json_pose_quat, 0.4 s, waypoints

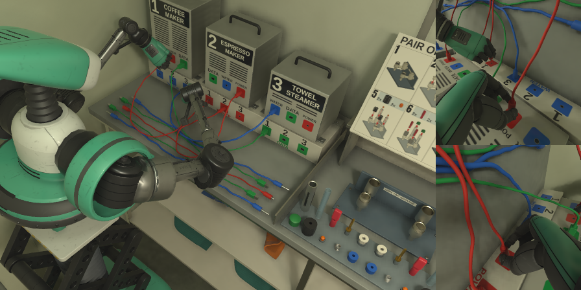R 637 30 42, 74 -18 -64, 0 96 -27, 3, tips 15 34 124, 16 59 126, 6 45 63, -10 43 56, -22 42 51. L 642 228 145, 74 20 -64, 16 87 46, 3, tips 16 -35 124, 16 -60 125, 7 -45 62, -10 -43 56, -22 -42 51. Base. Camera -272 -699 983, 58 41 -71, 61 -79 4
{"right": {"position": [0.637, 0.030, 0.042], "rotation": [0.403, -0.054, 0.905, -0.125], "gripper": 0.003, "thumb": [0.015, 0.034, 0.124], "index": [0.016, 0.059, 0.126], "middle": [0.006, 0.045, 0.063], "ring": [-0.010, 0.043, 0.056], "little": [-0.022, 0.042, 0.051]}, "left": {"position": [0.642, 0.228, 0.145], "rotation": [0.381, 0.171, 0.889, 0.188], "gripper": 0.003, "thumb": [0.016, -0.035, 0.124], "index": [0.016, -0.060, 0.125], "middle": [0.007, -0.045, 0.062], "ring": [-0.010, -0.043, 0.056], "little": [-0.022, -0.042, 0.051]}, "base": [0.000, 0.000, 0.000]}

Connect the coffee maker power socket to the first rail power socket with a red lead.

{"right": {"position": [0.651, 0.031, 0.042], "rotation": [0.401, -0.049, 0.906, -0.126], "gripper": 0.000, "thumb": [0.016, 0.042, 0.122], "index": [0.018, 0.050, 0.123], "little": [-0.021, 0.042, 0.051]}, "left": {"position": [0.656, 0.230, 0.146], "rotation": [0.372, 0.172, 0.893, 0.185], "gripper": 0.000, "thumb": [0.017, -0.044, 0.121], "index": [0.017, -0.052, 0.123], "middle": [0.007, -0.045, 0.063], "little": [-0.021, -0.042, 0.051]}}
